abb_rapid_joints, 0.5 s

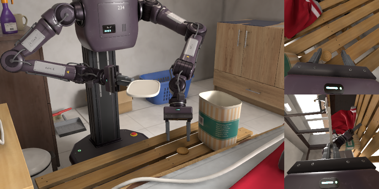R joints 2 56 -72 131 50 -4 -70, 406 -70 803, 89 46 0, 0 0 -100, 8. L joints 68 24 -98 74 -31 -21 -87, 620 16 616, 48 -32 -82, -56 -83 0, 66. Torso joints 563. Camera 1360 -563 1143, -81 47 -35, 50 86 -2
T_ROB_R: MoveAbsJ [1.5,56.5,-72.2,131.4,49.8,-4.1,-69.6], vmax, fine, tool0;
T_ROB_R: g_MoveTo 8.4;
T_ROB_L: MoveAbsJ [67.7,24.2,-97.6,74.2,-31.3,-20.6,-86.9], vmax, fine, tool0;
T_ROB_L: g_MoveTo 65.7;
Set_torso [563.0];

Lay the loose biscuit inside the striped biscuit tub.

T_ROB_R: MoveAbsJ [1.5,56.4,-72.2,131.3,49.9,-4.1,-69.6], vmax, fine, tool0;
T_ROB_R: g_MoveTo 0.0;
T_ROB_L: MoveAbsJ [66.0,27.9,-96.1,79.9,-32.1,-28.9,-79.7], vmax, fine, tool0;
